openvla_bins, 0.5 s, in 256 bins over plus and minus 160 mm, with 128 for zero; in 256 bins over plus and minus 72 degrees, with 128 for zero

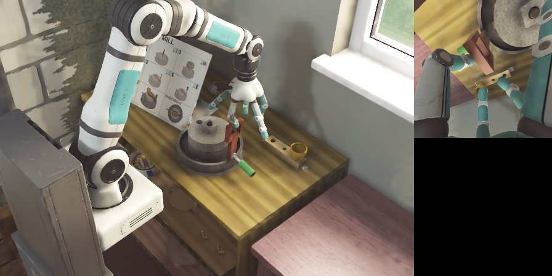R 115 -61 1574, 1 78 63, 69 -46 56, 54, tips 0 -36 146, 107 -35 134, 20 28 146, -21 29 146, -110 -36 132. Base. Camera 1199, 0 -76 -66

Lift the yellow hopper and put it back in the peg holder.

215 147 156 140 108 122 142 128 119 128 129 128 126 134 136 128 122 136 128 128 128 127 128 128 128
